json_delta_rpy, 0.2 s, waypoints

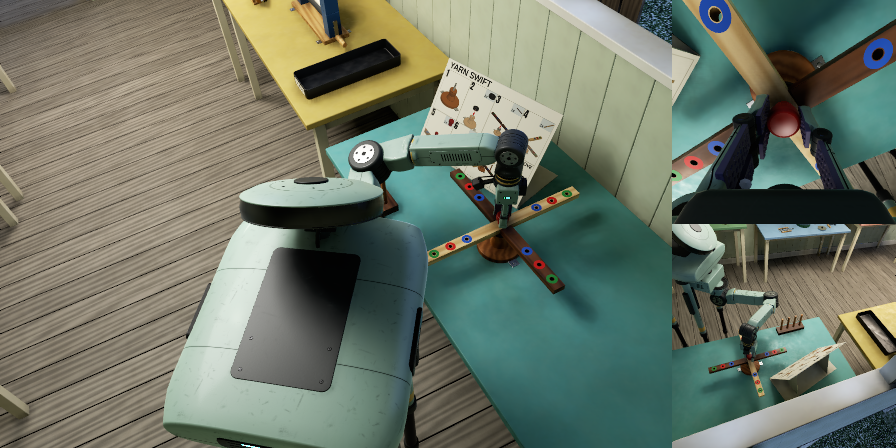R 563 -342 127, 0 0 -100, -100 -5 0, 31. Base. Camera -476 -281 1317, 61 24 -75, 22 -97 -14

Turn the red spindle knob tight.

{"arm": {"position": {"x": -0.1, "y": 0.0, "z": 0.0}, "rotation": {"roll": 0.0, "pitch": 0.0, "yaw": 5.9}, "grip": 0.17}, "base": {"forward": 0.2, "left": 0.1, "turn_left": 0.0}}
